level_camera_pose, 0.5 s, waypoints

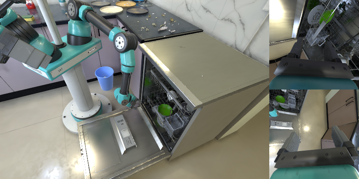R -230 193 286, 78 62 -2, 41 -55 -73, 94. L 40 867 670, 69 72 6, 58 -60 55, 60. Camera 1128, 1 72 70, 100 -2 0
R443548321578562498541445427094 L510717417569572506558440555060

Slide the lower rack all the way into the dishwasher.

done
